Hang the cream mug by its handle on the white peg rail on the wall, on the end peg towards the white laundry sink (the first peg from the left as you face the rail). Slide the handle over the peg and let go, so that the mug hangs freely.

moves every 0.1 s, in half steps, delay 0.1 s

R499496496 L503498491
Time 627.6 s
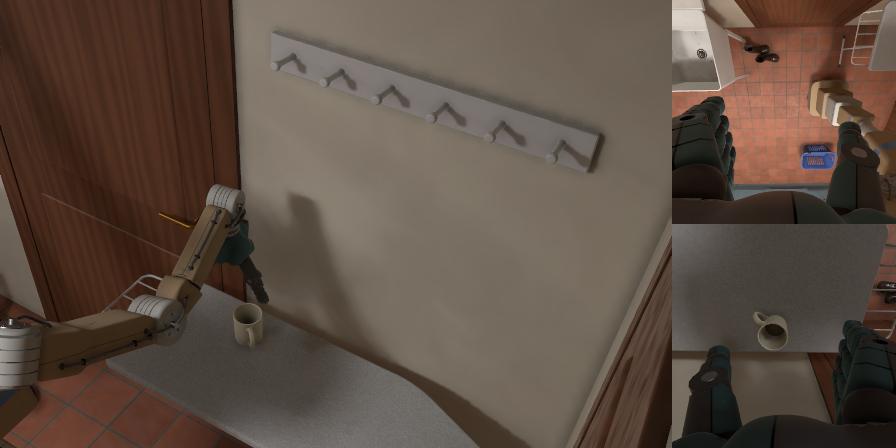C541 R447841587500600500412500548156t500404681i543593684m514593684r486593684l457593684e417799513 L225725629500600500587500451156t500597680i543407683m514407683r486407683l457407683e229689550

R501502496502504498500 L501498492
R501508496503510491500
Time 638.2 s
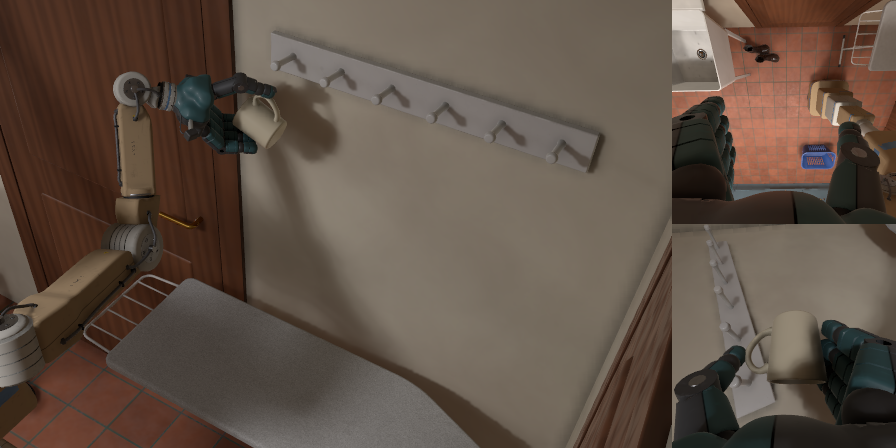C541 R464718599592531523466593511106t500431680i543563684m514563684r486563684l457563684e404765533 L225725629500600500587500451156t500597680i543407683m514407683r486407683l457407683e229689550

R496440501492492489500
R498456498495494493500
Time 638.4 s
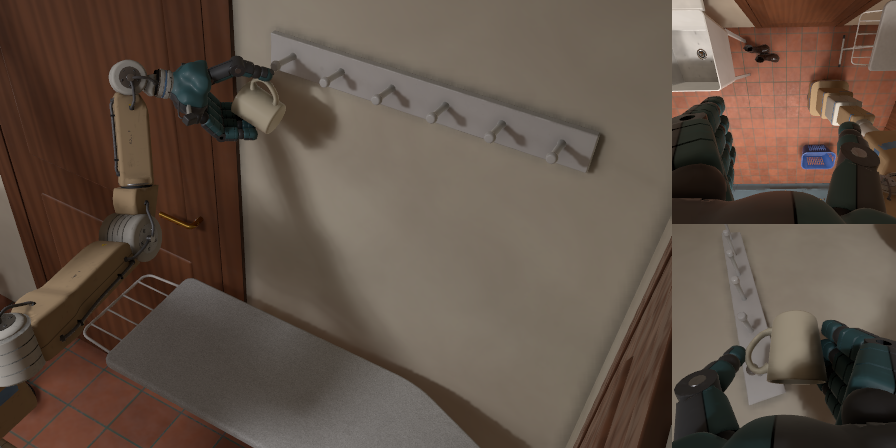C541 R463709600593527525471595505106t500431680i543563684m514563684r486563684l457563684e404757534 L225725629500600500587500451156t500597680i543407683m514407683r486407683l457407683e229689550

R499476496
hold
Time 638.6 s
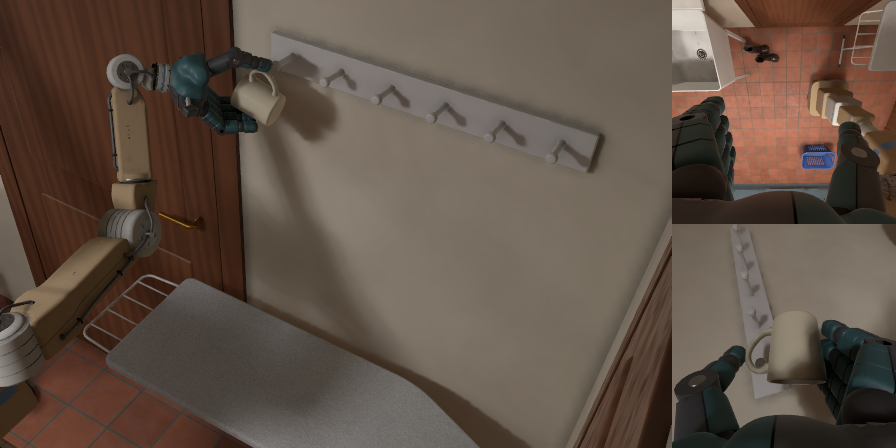C541 R463706600593526526472596504106t500431680i543563684m514563684r486563684l457563684e404755534 L225725629500600500587500451156t500597680i543407683m514407683r486407683l457407683e229689550

R501498494
R501496494500500498500
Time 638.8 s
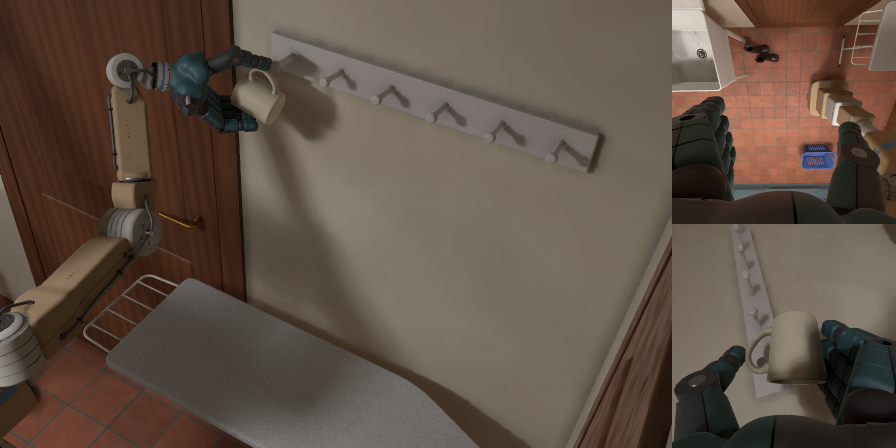C541 R463706600593526526472596504106t500431680i543563684m514563684r486563684l457563684e404755534 L225725629500600500587500451156t500597680i543407683m514407683r486407683l457407683e229689550

hold
R499496494
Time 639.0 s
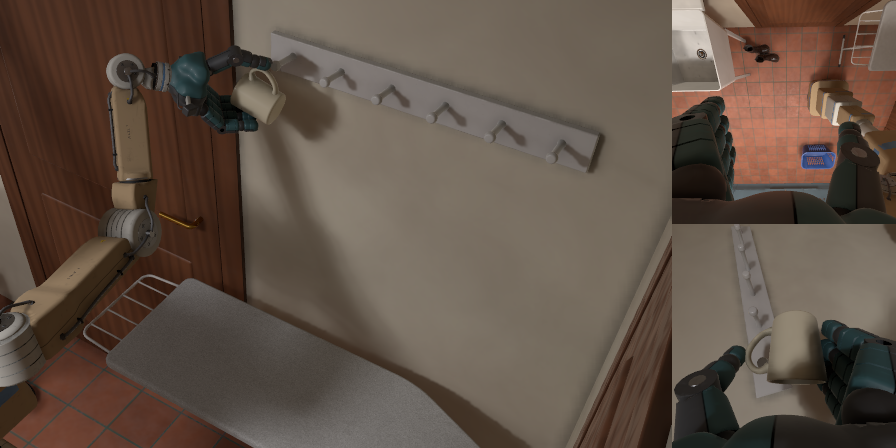C541 R463706600593526526472596504106t500431680i543563684m514563684r486563684l457563684e404756534 L225725629500600500587500451156t500597680i543407683m514407683r486407683l457407683e229689550

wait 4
R501496492
hold
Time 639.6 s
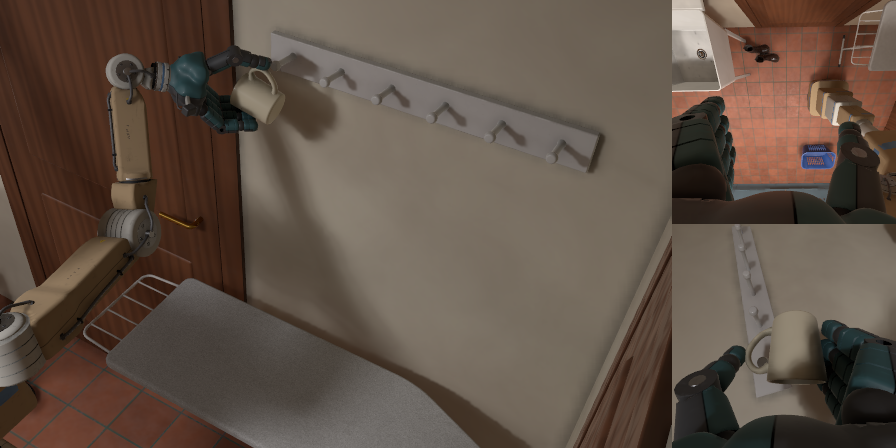C541 R462706600593526526472596504106t500431680i543563684m514563684r486563684l457563684e404756534 L225725629500600500587500451156t500597680i543407683m514407683r486407683l457407683e229689550

hold
hold
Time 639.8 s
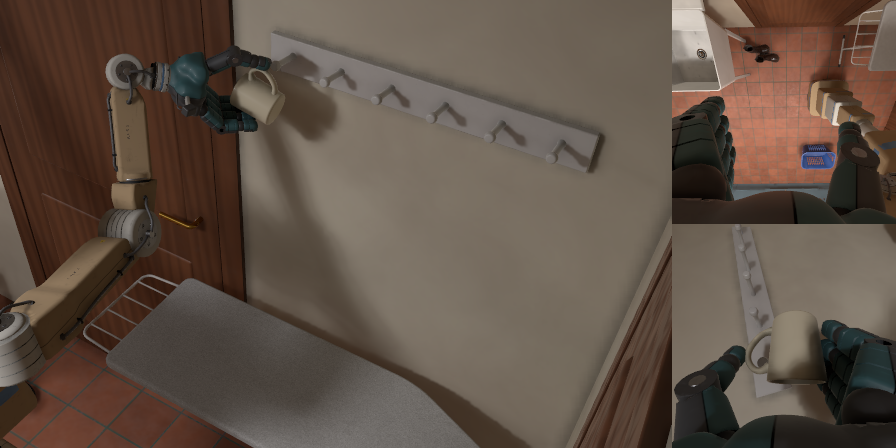C541 R462706600593526526472596504106t500431680i543563684m514563684r486563684l457563684e404756534 L225725629500600500587500451156t500597680i543407683m514407683r486407683l457407683e229689550

R507494505
R511492516
